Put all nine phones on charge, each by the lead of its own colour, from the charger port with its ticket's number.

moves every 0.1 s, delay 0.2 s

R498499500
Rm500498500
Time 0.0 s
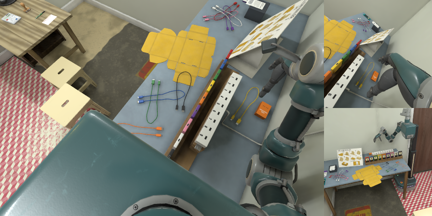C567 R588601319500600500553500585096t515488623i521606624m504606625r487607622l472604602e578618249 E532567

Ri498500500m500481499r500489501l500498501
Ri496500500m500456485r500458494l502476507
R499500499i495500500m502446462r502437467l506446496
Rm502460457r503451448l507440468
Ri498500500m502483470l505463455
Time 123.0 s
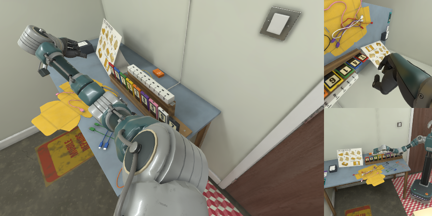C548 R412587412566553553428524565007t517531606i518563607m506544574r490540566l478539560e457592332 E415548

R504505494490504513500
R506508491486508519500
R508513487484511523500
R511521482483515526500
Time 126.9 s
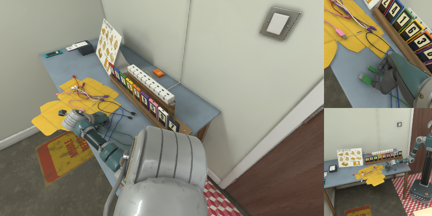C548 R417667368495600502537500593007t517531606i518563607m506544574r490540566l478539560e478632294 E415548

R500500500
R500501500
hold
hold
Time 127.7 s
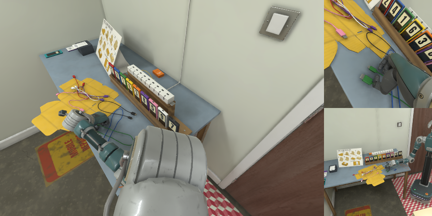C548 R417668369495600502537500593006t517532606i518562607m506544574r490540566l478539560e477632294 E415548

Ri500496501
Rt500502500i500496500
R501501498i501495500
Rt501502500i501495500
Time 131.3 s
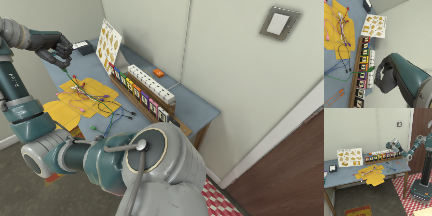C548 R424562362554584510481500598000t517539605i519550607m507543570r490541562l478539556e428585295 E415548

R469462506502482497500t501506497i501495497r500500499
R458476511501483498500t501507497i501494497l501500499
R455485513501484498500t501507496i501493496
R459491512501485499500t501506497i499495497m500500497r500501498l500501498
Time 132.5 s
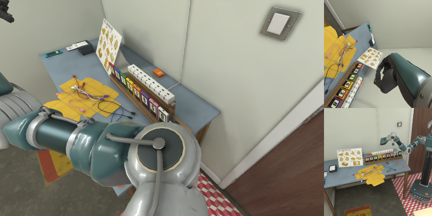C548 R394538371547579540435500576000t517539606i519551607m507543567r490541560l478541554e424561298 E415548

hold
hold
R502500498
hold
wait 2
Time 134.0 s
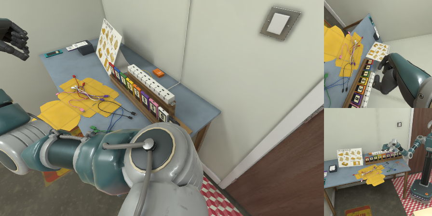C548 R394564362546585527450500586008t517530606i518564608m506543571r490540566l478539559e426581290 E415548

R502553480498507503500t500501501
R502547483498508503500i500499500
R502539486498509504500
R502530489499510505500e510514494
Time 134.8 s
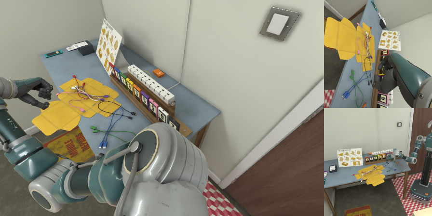C548 R395603349541590512472500596007t517531607i518564608m506543574r490540566l478539560e437606279 E415548

hold
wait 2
R501498499
hold
hold
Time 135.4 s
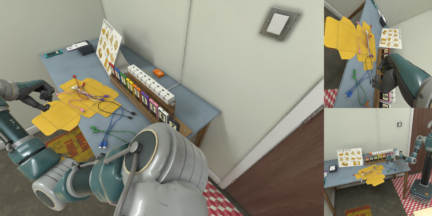C548 R395603349541591511473500596007t517531607i518564608m506543574r490540566l478539560e437605279 E415548

R501499499
hold
R501500499500500501500
R504502500498501507500
R508506501497503513500
R514511503496505520500e513516500
R518518504495507524500e520523500
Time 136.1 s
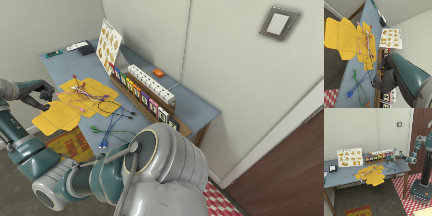C548 R396604349535593509474500597007t517531607i518564608m506543574r490540566l478539560e438607278 E415548

R525528506495510525500e529530498
R530537506496512524500e537535495
R534543507498513521500e548540498
R535546507499513518500e557540502
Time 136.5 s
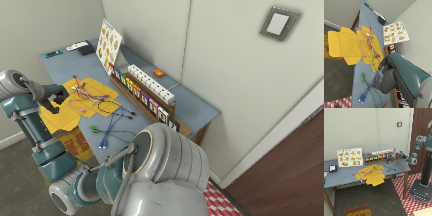C548 R402614351503600500485500599007t517531607i518564608m506543574r490540566l478539560e449619277 E415548

R535547508500515514500e563535504
R534546508501517512500e563528504
R530544506501518510500e559521504
R526541505501519508500e551515506
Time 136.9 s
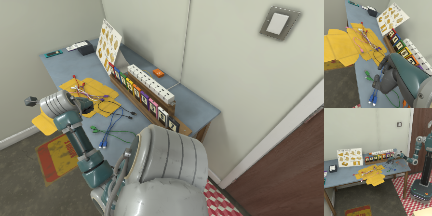C548 R415633355479598501506500600007t517531607i518564608m506543574r490540566l478539560e474633278 E415548

R517537505501517505500e538508510
R508535504501514502500e526504513
R500530503500509501500e517501515
R497524502500505500500e511499515
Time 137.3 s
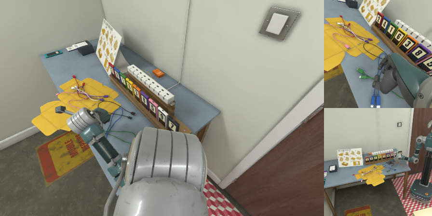C548 R423649358471595509530500595007t517531607i518564608m506543574r490540566l478539560e491638282 E415548

R498513502e506499510
Re502499504
hold
hold
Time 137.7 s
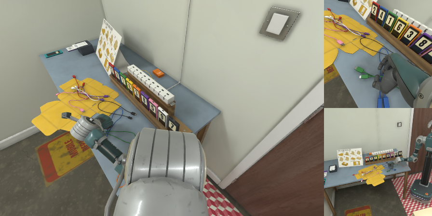C548 R423658360472595511537500593007t517531607i518564608m506543574r490540566l478539560e494638285 E415548

R493502501e498498511
R485506504500501500500e495496521
R478509508e492493529
R476510509500501500500e486492525
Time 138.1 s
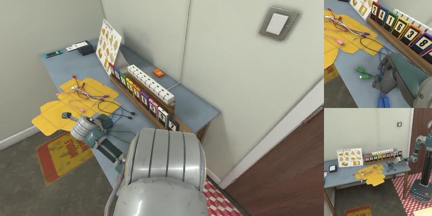C548 R420659360472595511536500593007t517531607i518564608m506543574r490540566l478539560e493637290 E415548

R478511508499501500500e482493515
R482512505e482495507
R489512502500501500500e489497503
R496512501
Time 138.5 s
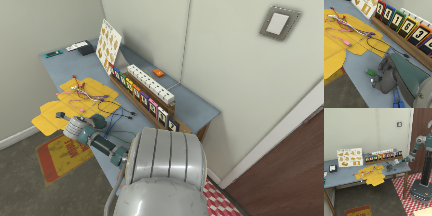C548 R411664364472595511538500592007t517531607i518564608m506543574r490540566l478539560e487634296 E415548

R500507500
R502503499
R506501497t500499500
R510501495
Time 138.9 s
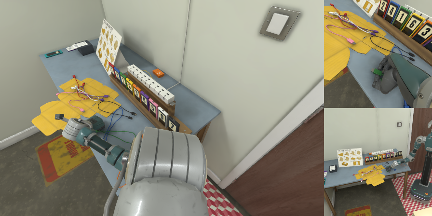C548 R409667365472595512539500592007t517531607i518564608m506543574r490540566l478539560e486634296 E415548

R512501494
R512501494
R509502495
R504503497
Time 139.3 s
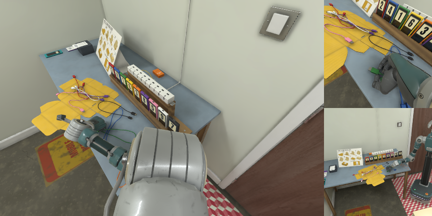C548 R412667363472595512539500592007t518531606i518563608m506543574r490540566l478539560e490635295 E415548

hold
Ri499500500
Rt499502500i500497500
Rt499505500i500495500
hold
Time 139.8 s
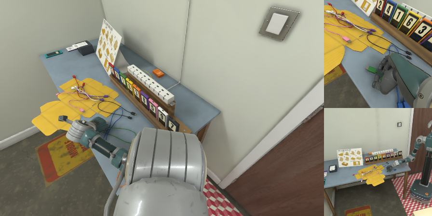C548 R413667363472595512539500592007t518531606i518563608m506543574r490540566l478539560e490635294 E415548

Ri501495500
Ri501496500
Ri500496501
Rt500502501i500496501
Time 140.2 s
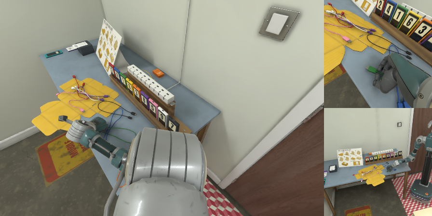C548 R413668363472595512539500592000t518535606i519557607m506543574r490540566l478539560e490635295 E415548

Rt500503501i500496501
R502503498i500495500
Rt500498500i500499500
Rt500502498i501496498m500500499l501500499
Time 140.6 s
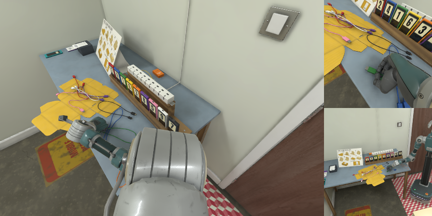C548 R413667363472595512539500592000t518537607i519553608m506543574r490540566l478539560e490635295 E415548

Rt500504498i501496497m500500497r500501498l501501498
Rr500500497l501500497
Ri500496498m500500497r500500497
Rt500505498i501495498m500500497r500500497l500500498
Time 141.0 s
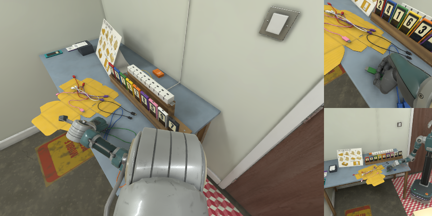C548 R413668363472595512539500592000t518537606i519552607m506543572r490540565l479539558e490635294 E415548

hold
Rt500506497i501494497m500500497r500501497l500501498
hold
Rt500507497i501493497m500500497r500501498l500501498
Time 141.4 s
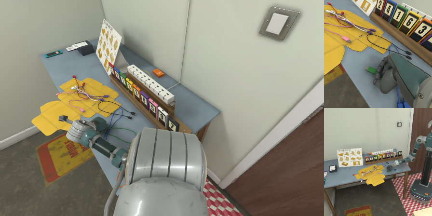C548 R413668363472595512539500592000t518537606i519552607m506543568r490540561l479540555e490635294 E415548

hold
R502499498t501508496i502492496m500501498r500501498l500501498
R502489498t501509496i502491495m500501500r500501499l500500499
R502475499500499499500t501510495m500500501r499500500l501500500
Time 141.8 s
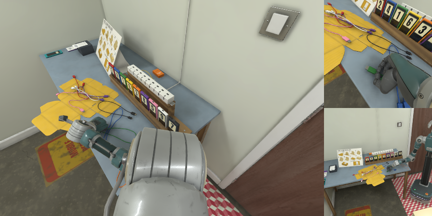C548 R413667363472595512539500592000t518537606i520552608m506544565r490541559l478541553e490635294 E415548

R502459501500498498500t501511494i502490494m500500501
R502450502498496495500m500500499r500500499e489491520
R501443503496492490500t501512494m500501498r500501498l500501499
R501439504495489485500t502513493i503488492
